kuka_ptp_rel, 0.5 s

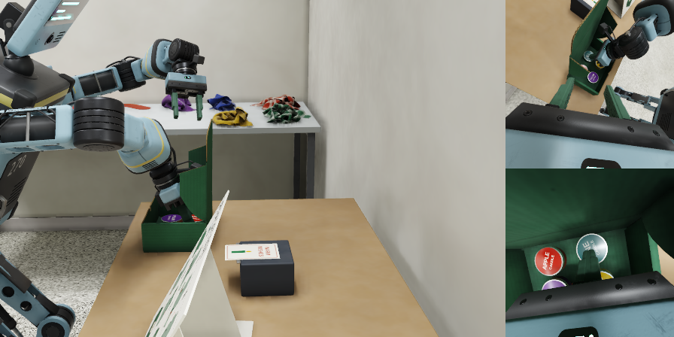R joints 129 16 -117 104 67 -64 95, 533 -44 40, 40 1 -91, 2 -100 0, 0. L joints 127 53 -79 102 119 -72 -18, 515 163 287, 9 -63 -77, -94 -31 15, 56. Torso joints 371. Base. Camera 680 -1402 582, 1 96 -28, 100 -1 -1

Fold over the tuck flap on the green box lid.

R: PTP_REL {A1 0.56, A2 0.07, A3 0.27, A4 0.35, A5 0.29, A6 -0.36, A7 0.02}
L: PTP_REL {A1 1.02, A2 -16.12, A3 2.29, A4 -23.42, A5 3.90, A6 -7.80, A7 -24.07}
SET_torso({t1 -3.2})
